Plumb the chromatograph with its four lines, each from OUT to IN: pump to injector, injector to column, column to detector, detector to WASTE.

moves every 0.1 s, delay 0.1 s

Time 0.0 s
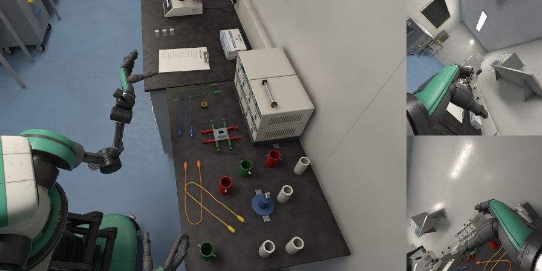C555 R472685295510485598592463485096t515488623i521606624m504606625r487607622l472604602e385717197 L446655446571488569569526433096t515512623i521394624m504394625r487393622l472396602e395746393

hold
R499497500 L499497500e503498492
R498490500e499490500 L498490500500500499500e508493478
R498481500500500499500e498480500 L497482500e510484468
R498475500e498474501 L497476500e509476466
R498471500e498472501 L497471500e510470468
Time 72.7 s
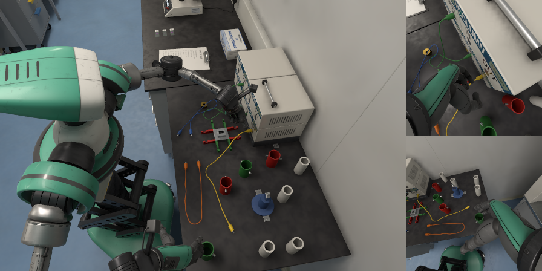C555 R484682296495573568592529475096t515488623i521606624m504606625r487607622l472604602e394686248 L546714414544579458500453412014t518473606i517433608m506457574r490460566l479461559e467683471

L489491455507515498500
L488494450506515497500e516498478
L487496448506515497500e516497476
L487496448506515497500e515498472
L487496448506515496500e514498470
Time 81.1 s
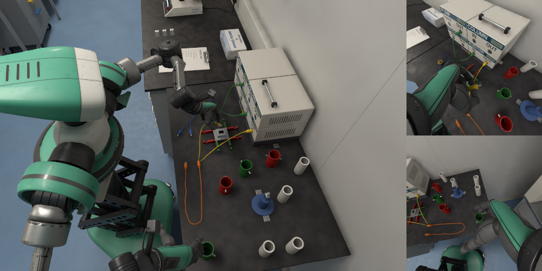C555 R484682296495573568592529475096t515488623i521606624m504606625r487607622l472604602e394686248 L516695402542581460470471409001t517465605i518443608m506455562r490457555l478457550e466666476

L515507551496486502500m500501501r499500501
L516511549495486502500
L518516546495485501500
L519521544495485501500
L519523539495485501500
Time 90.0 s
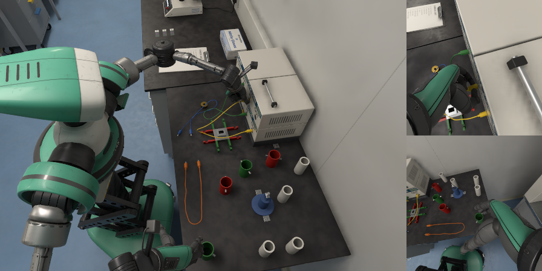C555 R484682296495573568592529475096t515488623i521606624m504606625r487607622l472604602e394686248 L550712446551581471520457412000t517464605i518443608m506455562r490457556l478458551e459671482

L501499502499499503500
L501498502498498508500
L502497502498498509500
L504498502499499506500
L505499502500499502500
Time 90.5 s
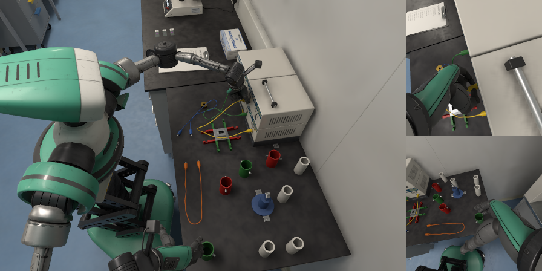C555 R484682296495573568592529475096t515488623i521606624m504606625r487607622l472604602e394686248 L549711446543585471526457414000t517464605i518442608m506455562r490457556l478458551e463671479

L506499502
L507499502
R501500500 L508499503
L500500501
L500500501t504474481
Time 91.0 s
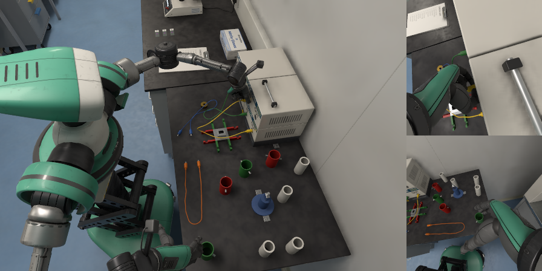C555 R483682296495573568592529475096t515488623i521606624m504606625r487607622l472604602e394686248 L550711446543585471527457414000t518464605i518442608m506455562r490457556l478458551e464671478

hold
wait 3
L501499501
hold
hold
L500500500
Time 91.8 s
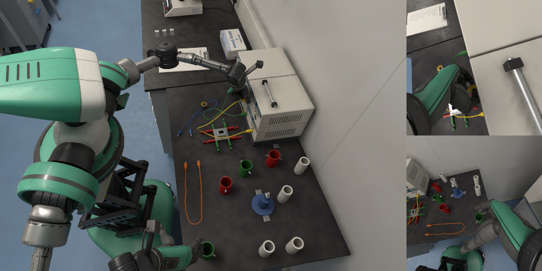C555 R484682296495573568592529475096t515488623i521606624m504606625r487607622l472604602e394686248 L550712446544585471526457414000t518464605i518443608m506455562r490457556l478458551e463671479

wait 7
Lt502481488i504520487
Lt500494497i501507497
Lt500501500i500500501
Lt500501500i500499500
Lt500502500i500499499
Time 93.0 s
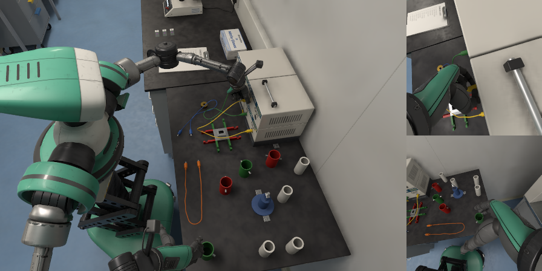C555 R484682296495573568592529475096t515488623i521606624m504606625r487607622l472604602e394686248 L550711446544585471527457414003t518465606i518441609m506455562r490457556l478458551e463671479

Lt501502500i500499499
Lt500506500i499495499m500501502r500501502l500501501
Li499495499m500501507r500503503l500501504
Lt500502500m500502507r500502506l500501503
Lt500499501i500499500m500501507r500501505l501501505
Li500501500m500500505r500501504
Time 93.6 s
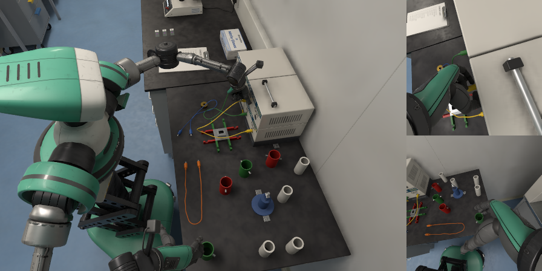C555 R484682296495573568592529475096t515488623i521606624m504606625r487607622l472604602e394686248 L550712446543585471527457414011t518471606i517435608m506457568r490460560l478459554e463671479

Lm500499504r500501503l500500503
Lm500500502r500500502l500500502
Lm500500502r500500502
hold
Lm500499501r500500501l501500501
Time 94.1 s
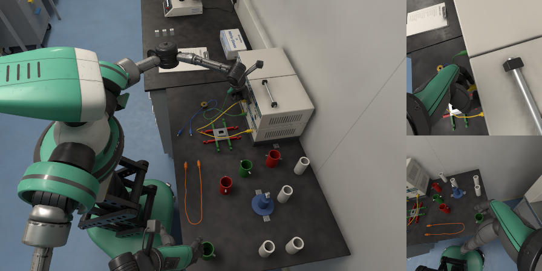C555 R484682296495573568592529475096t515488623i521606624m504606625r487607622l472604602e394686248 L550712446543585471527457414009t518470607i518436608m506457573r490460565l478460558e463671479

hold
L499500500500500499500
L497499500501499494500l500501501
L496499501503498489500
L495499501503498487500
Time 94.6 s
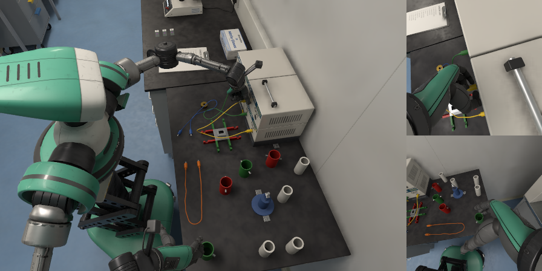C555 R484682296495573568592529475096t515488623i521606624m504606625r487607622l472604602e394686248 L550712446546584472526457413009t518470607i518436608m506456574r490460566l479461559e462671480

L495500500503498488500
L497500500
hold
hold
hold
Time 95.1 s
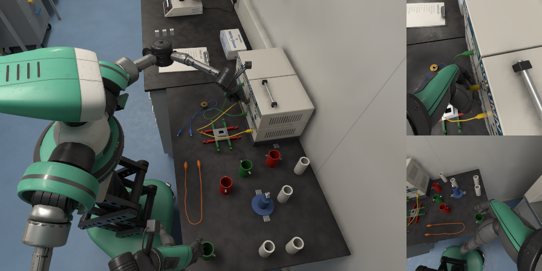C555 R484682296495573568592529475096t515488623i521606624m504606625r487607622l472604602e394686248 L548711446560577476521457412009t518470607i518436608m506456574r490460566l479461560e457672484

L499500499500500499500t500497500i501504500
L498500499t500495500i501505500
Li501505500
Li500505500
Li500503500
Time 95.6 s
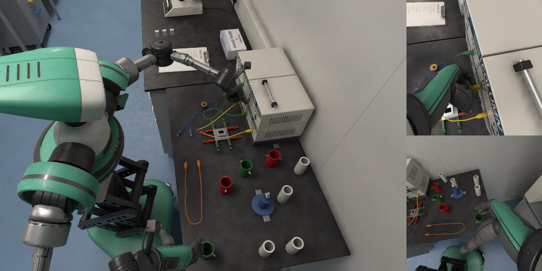C555 R484682296495573568592529475096t515488623i521606624m504606625r487607622l472604602e394686248 L548711446560576476521457412003t518466607i518440608m506456574r490460566l479461560e457672484

Lt500503499i500501499
Lt501492494i502511493m500500498r500499499l500499498
Lt502481487i504520485m500500497r500500497l501500497
L502500500t503473482i506525480m500500497l501500497
L504500500t502477485i505522484m500500497r500500497l501499497
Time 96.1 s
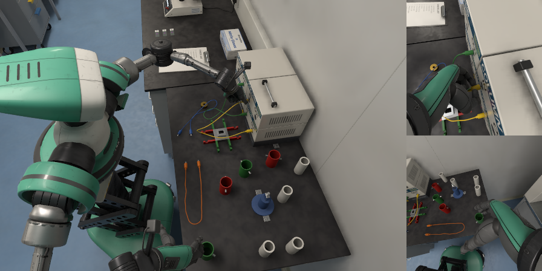C555 R484682296495573568592529475096t515488623i521606624m504606625r487607622l472604602e394686248 L548711446560576476521457412002t518466606i518442608m506456573r490460565l479461558e457672484

L507499501t502479487i504521486m500500497r500500497l501499497
L508499502t502480487i504520487m500500497r500500497
L509500502t504477484i505522484m500500497r500500497l500500498
L509499502t505476483i506525481m500500497r500499497l500500498
L510499502t506474482i507527478m500500497l500500498
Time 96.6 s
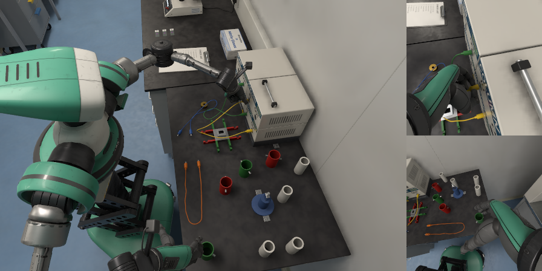C555 R483682296495573568592529475096t515488623i521606624m504606625r487607622l472604602e394686248 L549711446560577476521457412000t516464605i518442608m506456567r490460560l479460554e458673483

L511498502m500500497r500499498l500499498
L511498502m500500497
L510499502t507475482m500499498r500499499
L509499502
L507499502
